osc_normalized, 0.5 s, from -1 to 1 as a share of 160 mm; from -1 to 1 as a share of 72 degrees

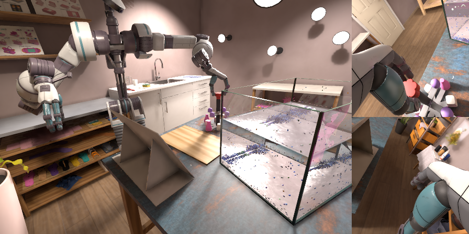R 448 -362 251, 0 0 -100, 100 0 0, 119, tips 21 -14 152, 30 130 154, 6 130 155. L 470 523 241, 1 -1 -100, -41 -91 0, 50, tips 22 -22 153, 30 -93 155, 6 -93 155. Camera 1261 -199 470, -84 42 -34, 47 88 -7

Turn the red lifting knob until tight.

[0.000, 0.000, 0.000, 0.000, 0.000, 0.000, -1.00, 0.000, 0.000, 0.000, 0.000, 0.000, 0.000, 0.000, 0.000, 0.000, 0.000, 0.000, 0.000, 0.002, 0.002, 0.009, 0.33, 0.005, -0.044, -0.005, 0.000, 0.056, -0.006, 0.000, 0.027, -0.003]
